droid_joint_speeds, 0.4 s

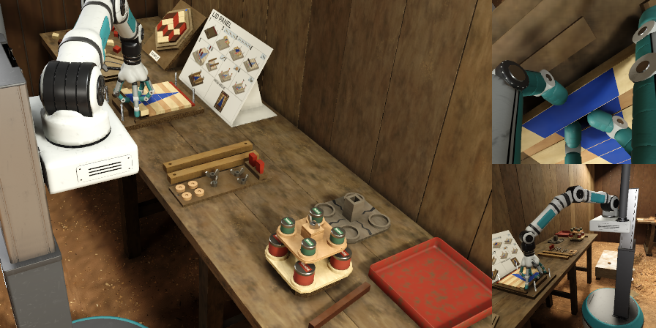R joints -62 72 55 1 51 57, 390 618 843, 0 2 -100, 100 7 0, 29, tips 0 -24 132, 95 -31 143, 13 18 132, -14 17 132, -90 -30 145. Torso joints 772. Base. Camera -169 -1157 1827, 42 72 -56, 88 -47 5

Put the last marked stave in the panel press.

[0.01, 0.04, -0.04, 0.00, 0.01, -0.01, 0.91, 0.000, 0.000, 0.000, 0.000, 0.000, 0.000, 0.000, 0.000, 0.000, 0.000, 0.000, 0.000, 0.000, 0.000, 0.000, 0.000, 0.000, 0.000, 0.000]
